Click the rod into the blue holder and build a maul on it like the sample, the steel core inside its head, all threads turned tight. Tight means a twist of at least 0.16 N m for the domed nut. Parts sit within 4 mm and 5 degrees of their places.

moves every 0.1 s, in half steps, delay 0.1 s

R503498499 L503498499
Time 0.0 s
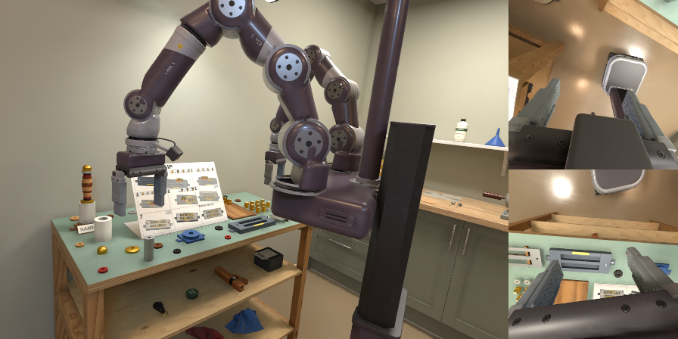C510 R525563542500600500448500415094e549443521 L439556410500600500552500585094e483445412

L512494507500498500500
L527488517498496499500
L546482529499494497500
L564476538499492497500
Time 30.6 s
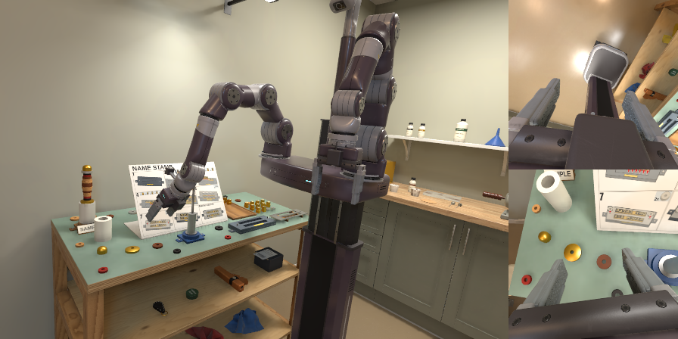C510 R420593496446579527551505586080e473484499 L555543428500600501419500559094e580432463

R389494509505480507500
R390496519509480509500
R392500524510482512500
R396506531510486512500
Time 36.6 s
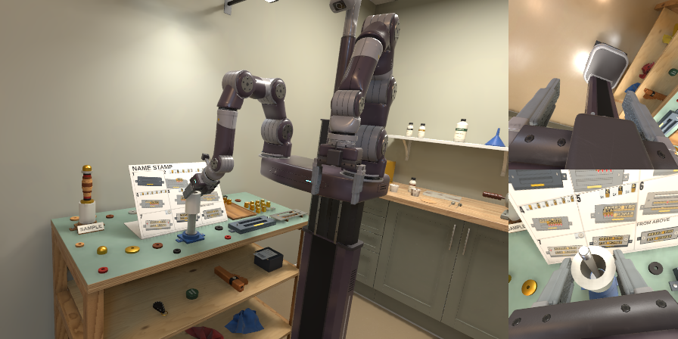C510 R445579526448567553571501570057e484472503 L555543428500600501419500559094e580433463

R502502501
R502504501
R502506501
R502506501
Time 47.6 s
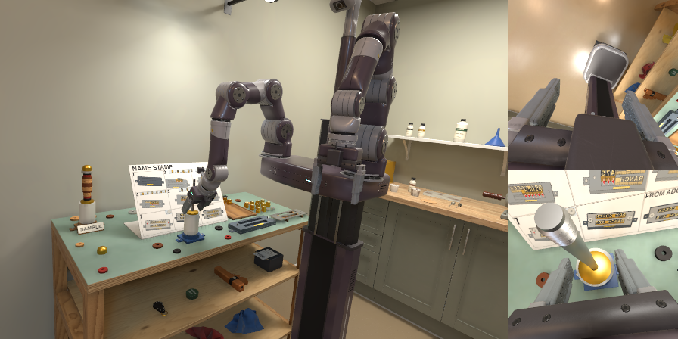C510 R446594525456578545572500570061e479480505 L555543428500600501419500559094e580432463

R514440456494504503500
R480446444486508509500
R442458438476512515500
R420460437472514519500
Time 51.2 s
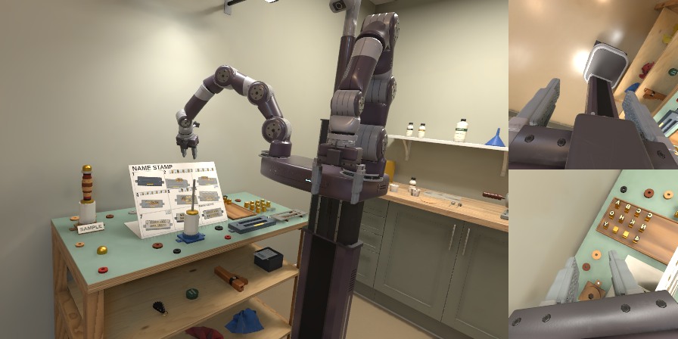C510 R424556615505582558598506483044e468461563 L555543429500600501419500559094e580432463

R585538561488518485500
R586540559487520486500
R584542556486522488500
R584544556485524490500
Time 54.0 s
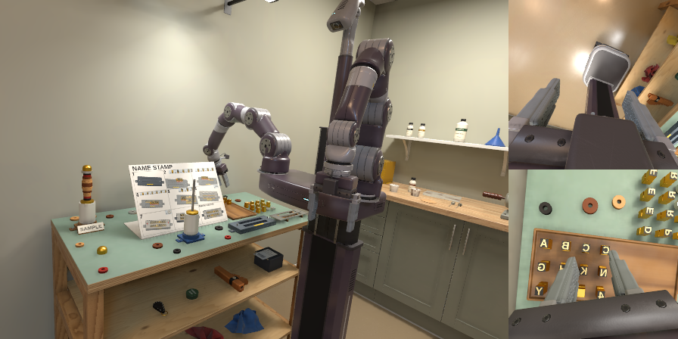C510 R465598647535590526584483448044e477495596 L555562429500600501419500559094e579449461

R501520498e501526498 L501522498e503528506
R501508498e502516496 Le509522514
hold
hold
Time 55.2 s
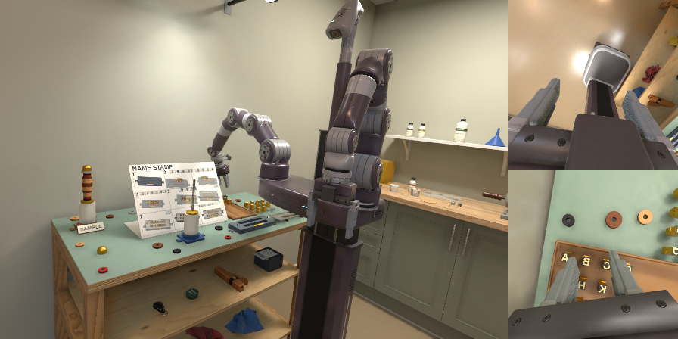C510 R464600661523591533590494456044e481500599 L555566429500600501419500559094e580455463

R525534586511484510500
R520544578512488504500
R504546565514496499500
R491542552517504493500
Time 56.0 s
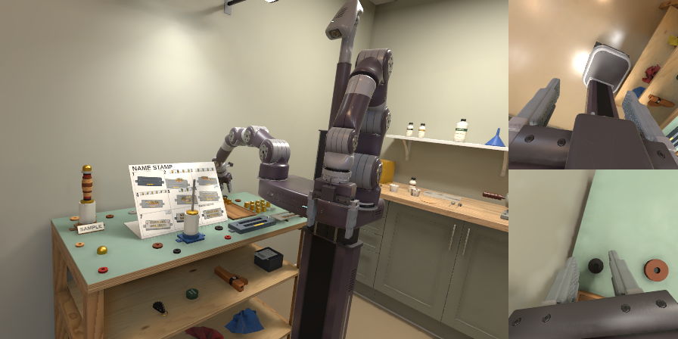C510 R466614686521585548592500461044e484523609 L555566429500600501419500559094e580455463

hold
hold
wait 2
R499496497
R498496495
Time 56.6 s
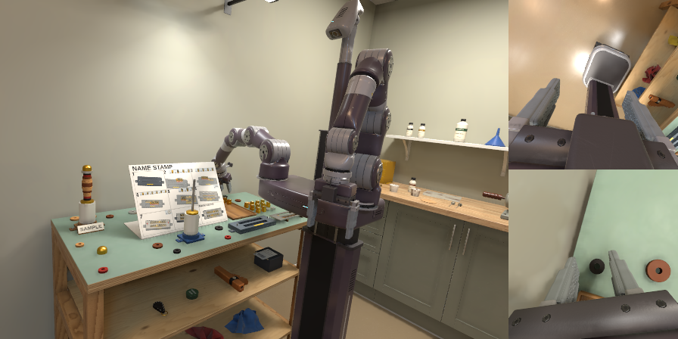C510 R465614686521585549592500461044e483524609 L555566429500600501419500559094e580455463

hold
hold
hold
R505516503
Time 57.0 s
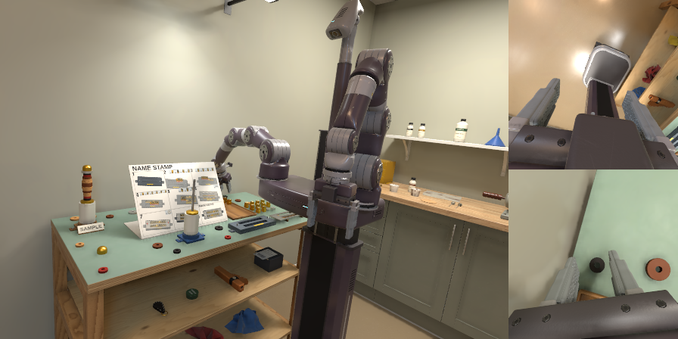C510 R465614685521585549592500461044e483524609 L555566429500600501419500559094e580455463

R508534506
R507540504
R504534502
R501520498
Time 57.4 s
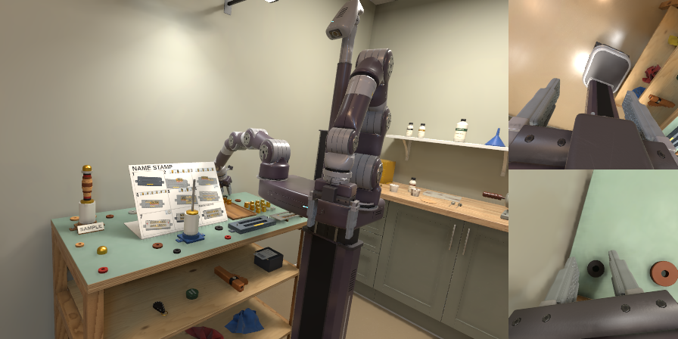C510 R466620686521585548592500461044e483529610 L555566429500600501419500559094e580455463

hold
hold
R501498498500500500460
R501498498500500500460
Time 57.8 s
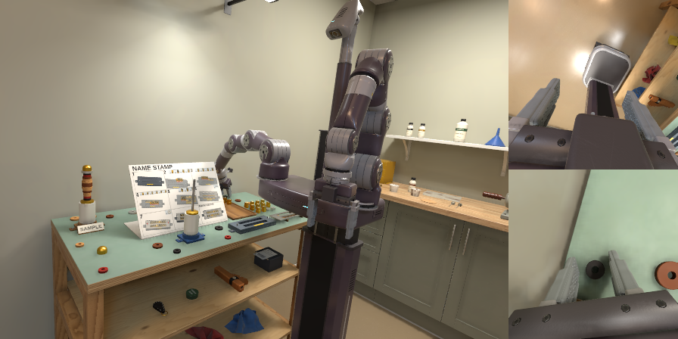C510 R466622686521585549592500461044e483532610 L555566429500600501419500559094e580455463

R501498498500500500461
hold
R501494498
R503476495500502500500
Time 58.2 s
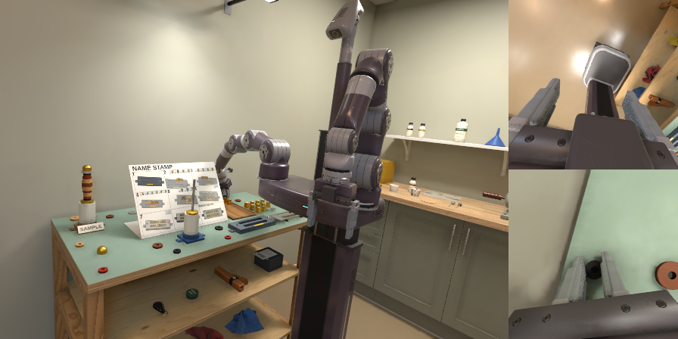C510 R466622686521585548592500461025e483532610 L555566429500600501419500559094e580455463

R501454489
R499436472496508498500
R497426453493512496500
R494416438490514497500
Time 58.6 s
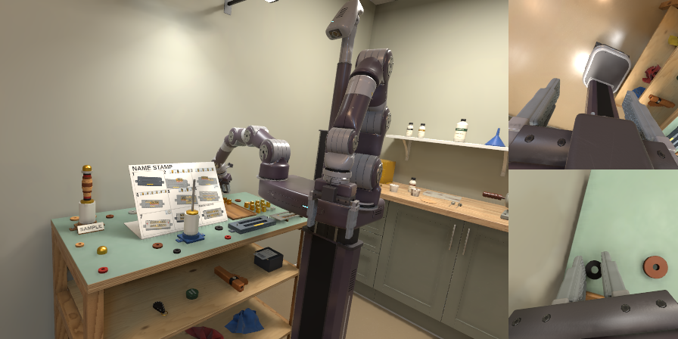C510 R466612683523585547591499458025e483523609 L555566429500600501419500559094e580455463

R493412431493516496500
R491410427495514497500
R492410426496512495500
R489408426499508497500
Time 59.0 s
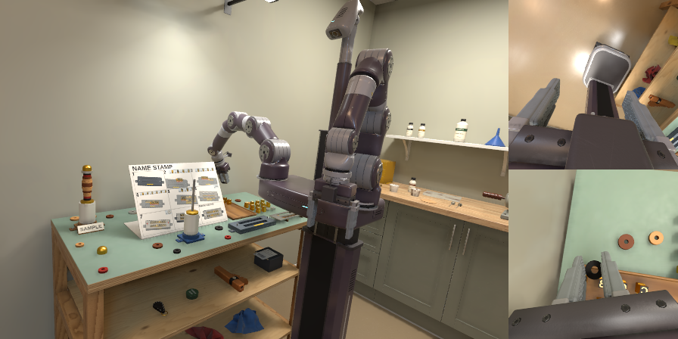C510 R464594669528586542586497450025e481504602 L555566429500600500419500559094e580455463

R488412428502504496500
R484412428504500497500
R477414427507498499500
R472418424508492502500
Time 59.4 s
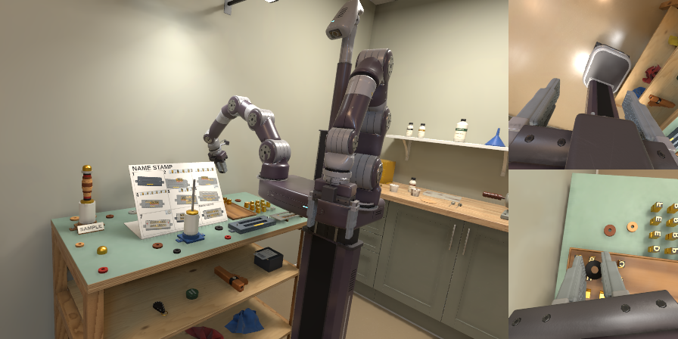C510 R461576654529585544586497449025e481487590 L555566429500600500419500559094e580455463

R469424422510488503500
R463430420510484503500
R458438417509482505500
R453446414508478506500
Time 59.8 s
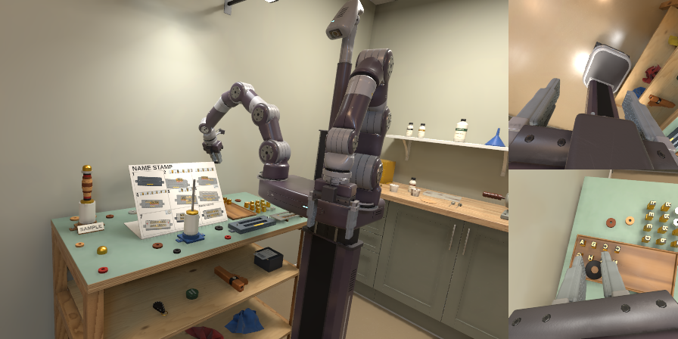C510 R453561638522582554591503458025e484474575 L555566429500600501419500559094e580455463

R450454410508474506500
R450462406506472506500
R451470400505470507500
R453478396503470506500
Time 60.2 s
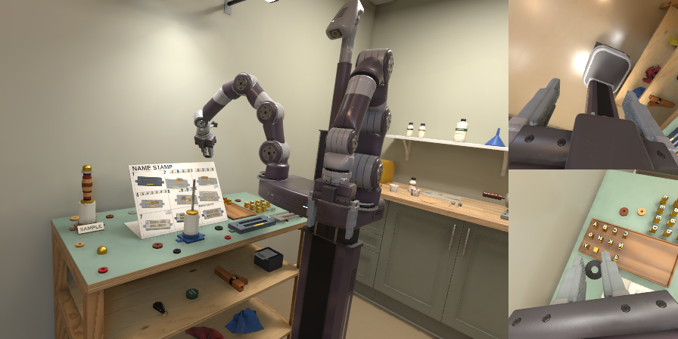C510 R442552619508579561597510476025e488466561 L555566429501600501419500559094e580455463

R457482393500468504500
R462488392498468504500
R468494390499466502500
R473500388497466501500
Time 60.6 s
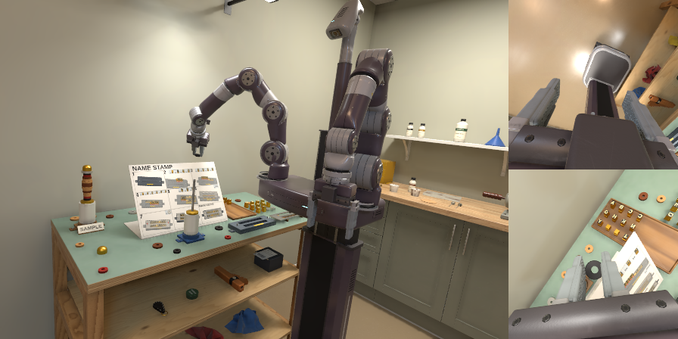C510 R434548597491578562599513499025e493462550 L555566429501600501419500559094e580455463

R480502388496468500500
R488506385496468498500
R495510384495466497500
R504512385496466495500
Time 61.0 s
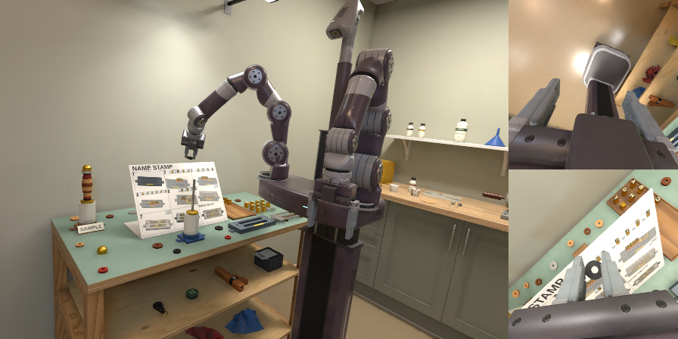C510 R430549573477578558597513522025e497460542 L555566429500600501419500559094e580455463

R512514387495468493500
R520518389495468493500
R528518391496468491500
R538520393497466489500
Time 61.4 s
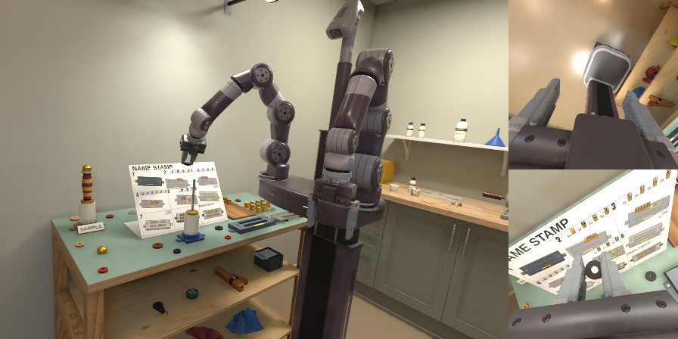C510 R433552549467580550589510544025e500460536 L555566429500600501419500559094e580455463

R544522399498468487500
R549522411498470487500
R550520422499472488500
R544516442500478491500
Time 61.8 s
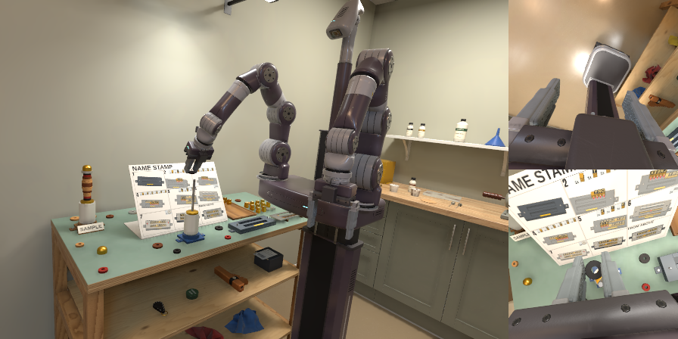C510 R442557529463583542578503563025e504459531 L555566428500600501419500559094e580455463

R534512461499486493500
R519506481498492495500
hold
hold
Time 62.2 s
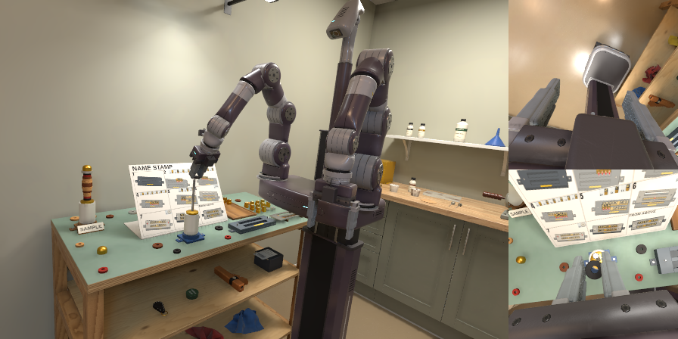C510 R448559522463585538572500570025e506459529 L555566428500600501419500559094e580455463

R500500500
R499500502
R494500511
R490500519
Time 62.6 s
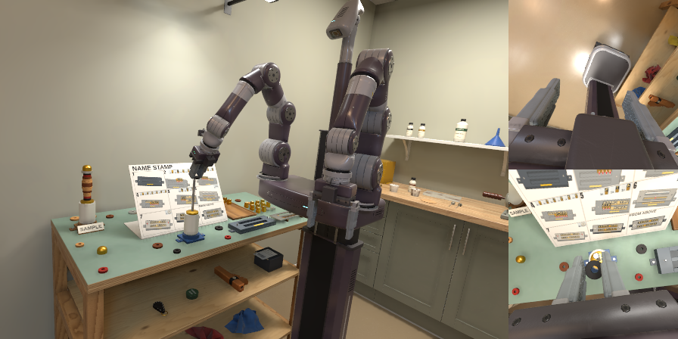C510 R447559522463585538571500570025e506459529 L555566428500600501419500559094e580455463

R487502520
R489502517
R493502512
R497504505
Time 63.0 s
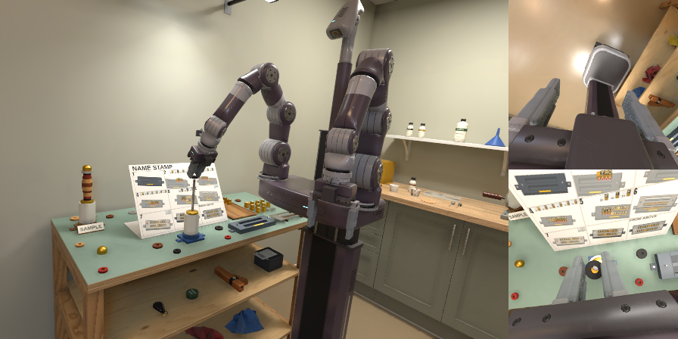C510 R445560526463585538572500570025e505460530 L555566429500600501419500559094e580455463

R501506503
R502508501
R502510501
R502510501
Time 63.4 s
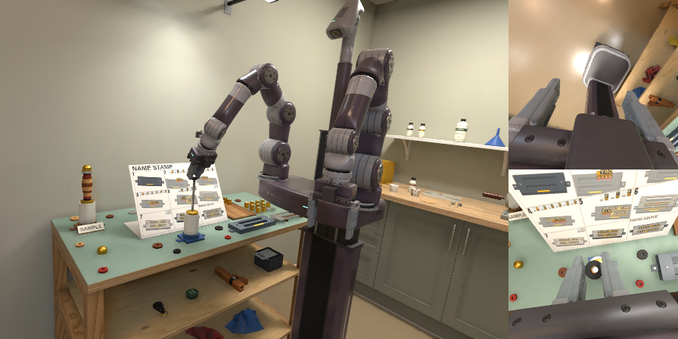C510 R444561526463585538572500570025e504460529 L555566428500600501419500559094e580455463

R500506500
hold
hold
hold
hold
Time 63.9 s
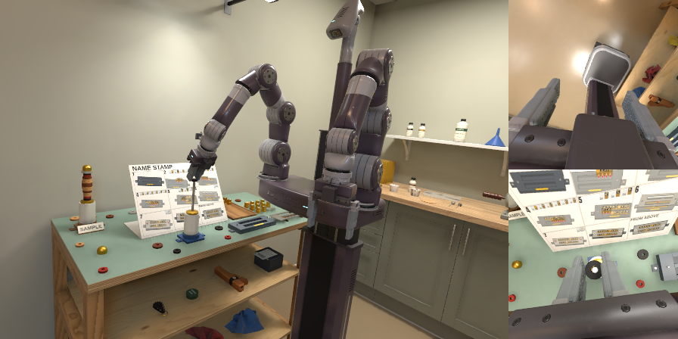C510 R444563526463585538571500570025e503461529 L555566428500600501419500559094e580455463

R502498501
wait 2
R501520503
R501542503
R502560501
R502572501
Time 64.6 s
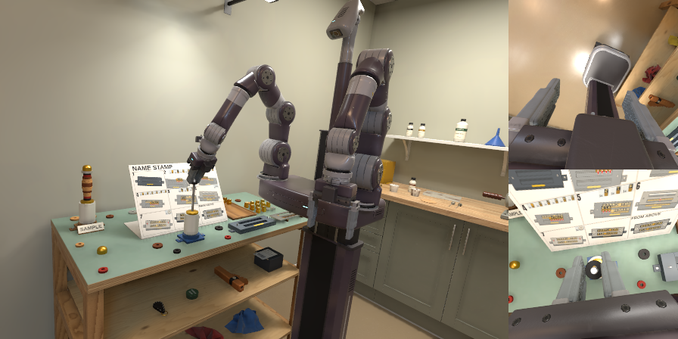C510 R444567526463585538572500570025e501463527 L555566429500600501419500559094e580455463

R502580501
R502578501
R502566501
R502556501
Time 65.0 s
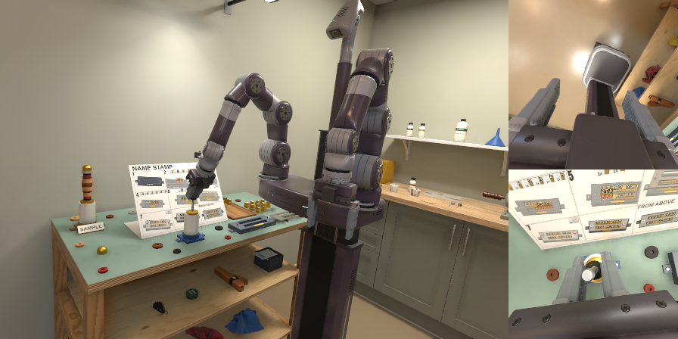C510 R444583526463585538572499570024e492472521 L555566428500600501419500559094e580455463

R502540501
R502528501500500500517
hold
R503502499
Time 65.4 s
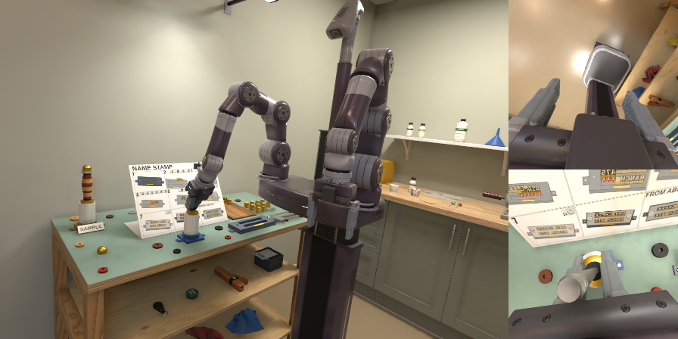C510 R444593526463585539572499570026e487479518 L555566428500600501419500559094e580455463

hold
R503496499
R508480493
R516462486
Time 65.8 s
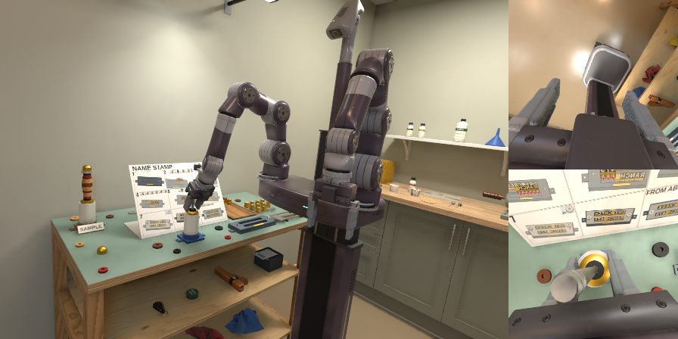C510 R445593526463585538572499570041e487480518 L555566428500600501419500559094e580455463

R525446479
R532442474500502500504
R547464475500510500500
R560496480500520500500
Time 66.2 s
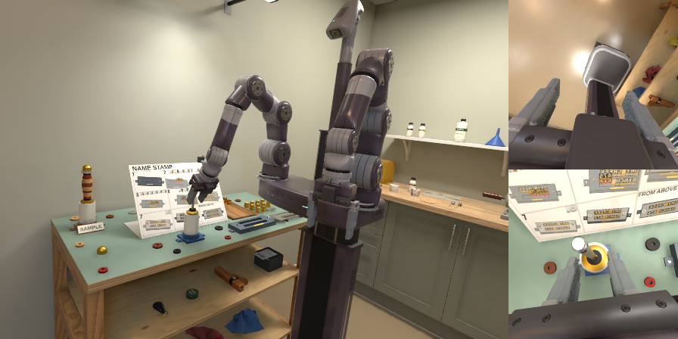C510 R449583522463585538572500570045e494472519 L555566428500600501419500559094e580455463

R567530497500530500500
R569552516502534501500
R568564534506534501500
R569566545508532502500
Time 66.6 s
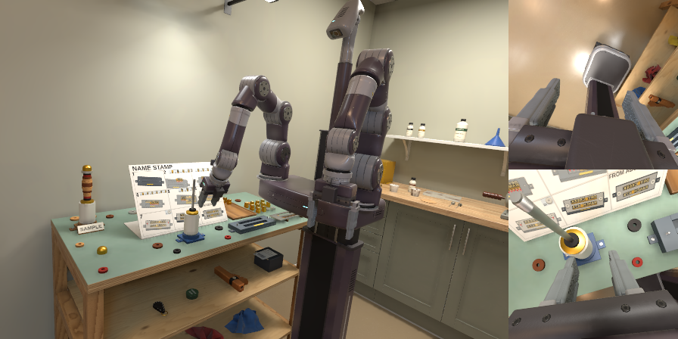C510 R462587520470584545583501555045e497474513 L555566428500600501419500559094e580455463

R564566550508530502500
R560566550506528501500
R550562542506524501500
R540556532506518501500
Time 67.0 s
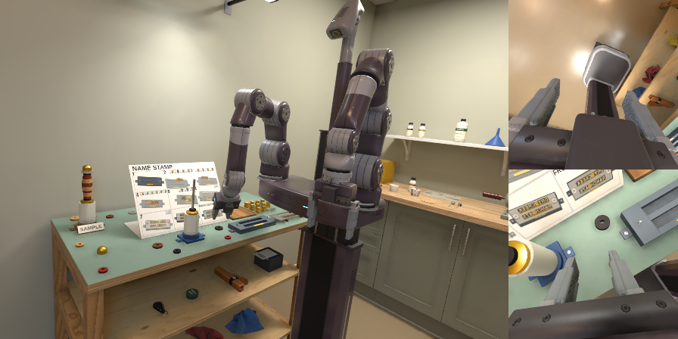C510 R476602530479580556594500535045e494487506 L555566428500600501419500559094e580455463

R528548519504512500500
R519536512504508502500
R511518506
hold
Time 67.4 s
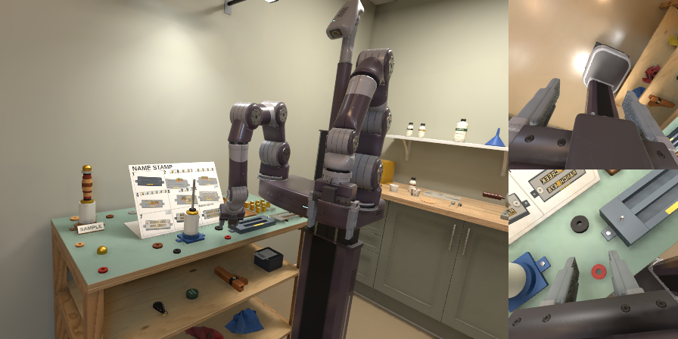C510 R482613535484578561597500525045e492498501 L555566428500600501419500559094e580455463

R500500500
hold
R500502500
R500518500
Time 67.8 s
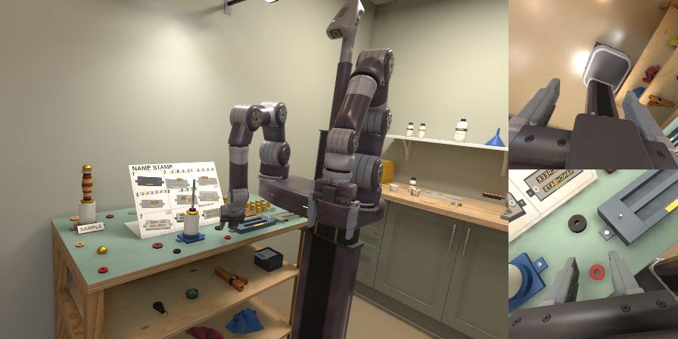C510 R482613535484578561597500525045e492499501 L555566428500600501419500559094e580455463

R503534499
R503540499
R501534498
R502522501
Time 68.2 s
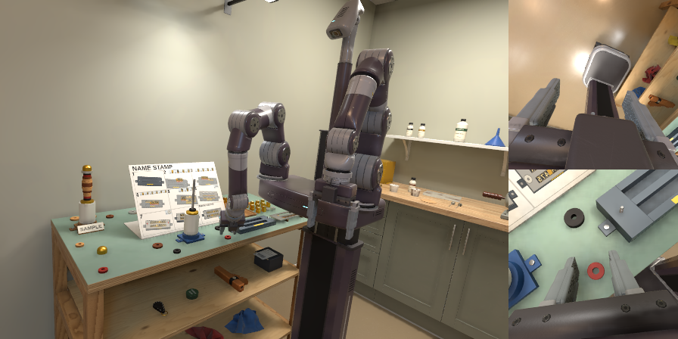C510 R483619535484577561597500525045e491505499 L555566428500600501419500559094e580455463

hold
hold
R502500501500500500460
R502500501500500500460
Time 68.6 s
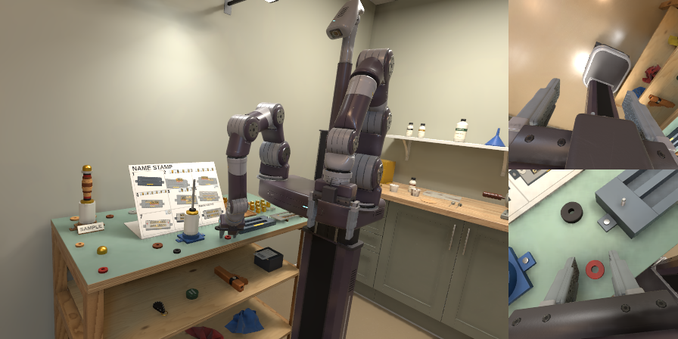C510 R483622535484577561597500525045e491508498 L555566428500600501419500559094e580455463

R501500503498502499473
hold
R499488502500500500500
R497468501501498498500
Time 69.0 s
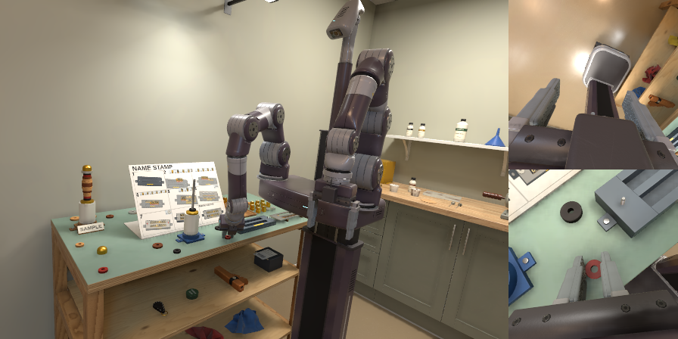C510 R483622535485578561597500524024e491508498 L555566428500600501419500559094e580455463

R488448498501492498500
R472438497501486498500
R458428498500480500500
R444420507500476500500
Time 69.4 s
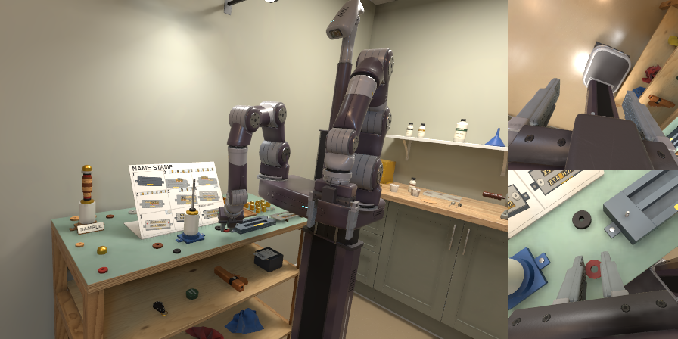C510 R480613534482578560595499530024e492498501 L555566428500600501419500559094e580455463

R444416520502478501500
R447412536503484504500
R458416550
R468422565501502503500 L502498501
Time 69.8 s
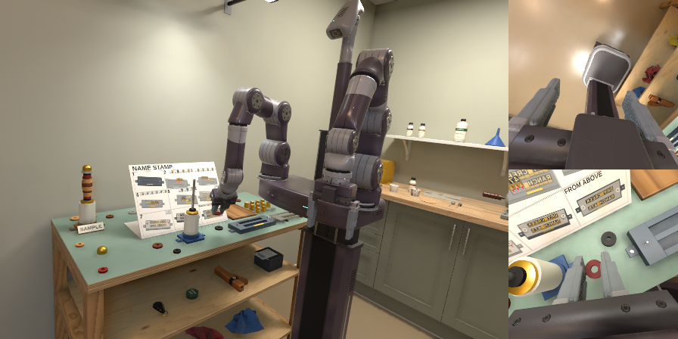C510 R468596537473579556590500543024e493482514 L555566428500600501419500559094e580455463

R476426571498510504500e515438571 Le500502500
R480428573495514504500
R468432548494506503500
R449438507497488501500
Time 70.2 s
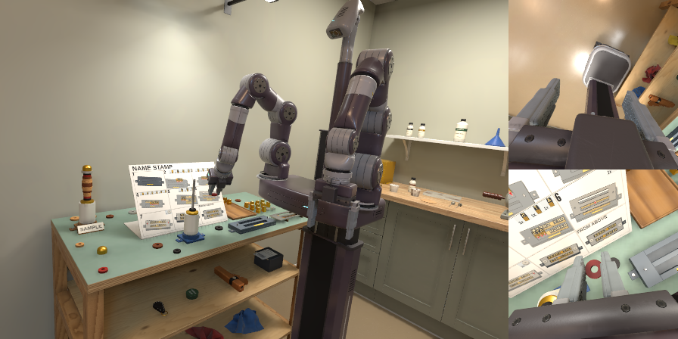C510 R462580551474580554592503539024e498468530 L555566428500600501419500559094e580455463

R437446469500474500500
R438454449502466501500
R446460440504464500500
R456462438504464500500
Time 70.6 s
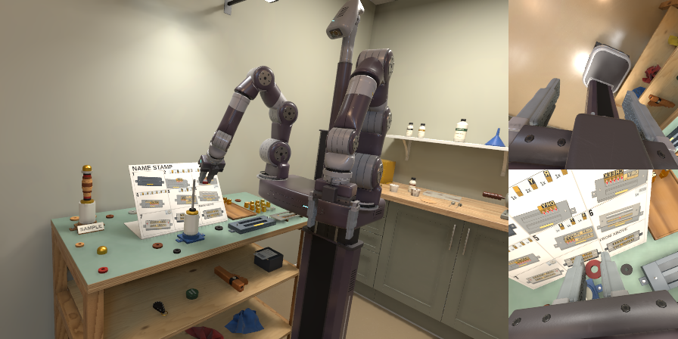C510 R451569548466581549585504552024e502462533 L555566429500600501419500559094e580455463

R463464442504466500500
R470466446504468502500
R478472452504474502500
R485480465504480502500
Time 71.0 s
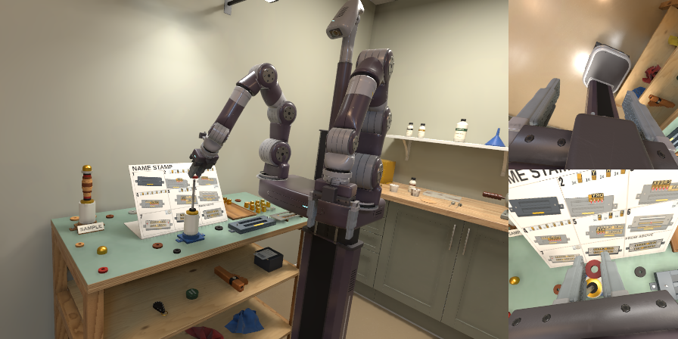C510 R442561535455579542570501572024e504460531 L555566428500600501419500559094e580455463

R492488477502488501500
hold
hold
hold
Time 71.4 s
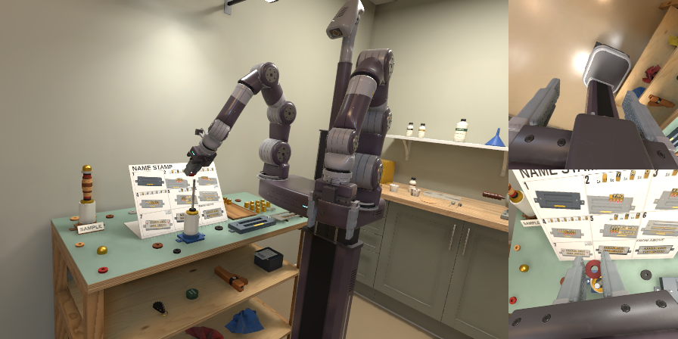C510 R440558530451578539562500578024e505459530 L555566428500600501419500559094e580455463

hold
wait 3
R511500492
R520500483
R523502483
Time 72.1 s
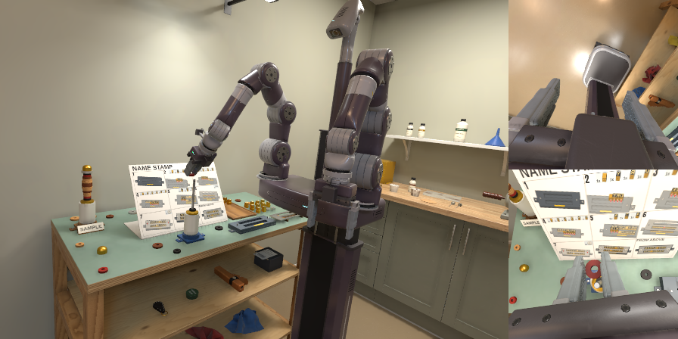C510 R441558529451578539562500578024e505459530 L555566428500600501419500559094e580455463

R518504487
R511504492
R504506497
R502508501
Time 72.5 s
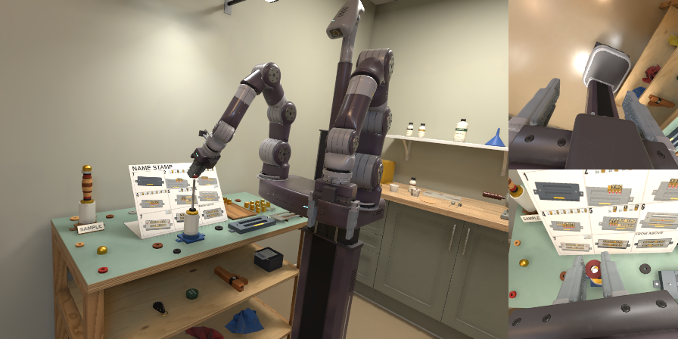C510 R444559526450578539562500578024e506459529 L555566428500600501419500559094e580455463

R502510501
R502510501
R500510500
hold
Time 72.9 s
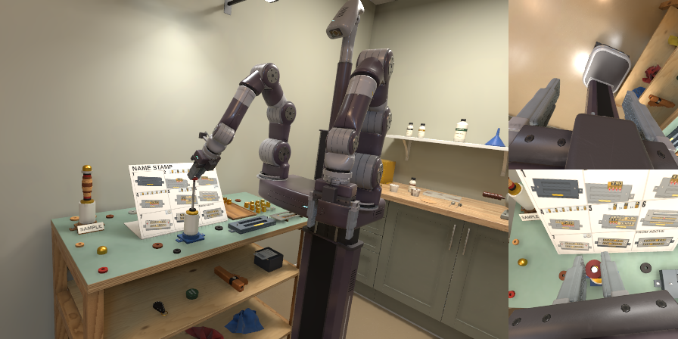C510 R445561526451578539562500578024e505460528 L555566428500600501419500559094e580455463

hold
R502498501
hold
R502502501
R502518501
